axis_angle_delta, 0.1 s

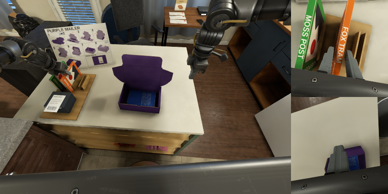R 533 -257 251, 0 0 -100, -98 18 1, 0. L 723 475 130, 42 -5 -91, -13 -99 0, 26. Base. Camera 123 -4 679, 57 -3 -82, -6 -100 0

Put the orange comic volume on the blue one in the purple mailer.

right position: -0.1 0.0 0.0
left position: 0.0 0.0 0.1; rotation: 0.05 -0.95 0.30 0.1; gripper: 0.0
base: 0.0 0.0 0.0
